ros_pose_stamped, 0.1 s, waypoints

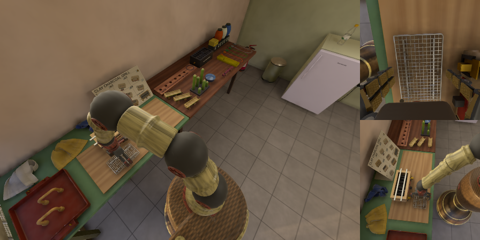R 542 205 26, 0 0 -100, 99 16 0, 132. Base. Camera 34 147 953, 43 -38 -82, -66 -76 1
pose: {position: {x: 0.5425, y: 0.2053, z: 0.0260}, orientation: {x: 0.649, y: 0.761, z: 0.000, w: 0.000}}
gripper: {position: 0.1320}
base: {forward: 0.0000, left: 0.0000, turn_left: 0.000}

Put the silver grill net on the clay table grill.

pose: {position: {x: 0.5426, y: 0.2054, z: 0.0261}, orientation: {x: 0.650, y: 0.760, z: -0.001, w: 0.001}}
base: {forward: -0.0001, left: -0.0002, turn_left: 0.000}
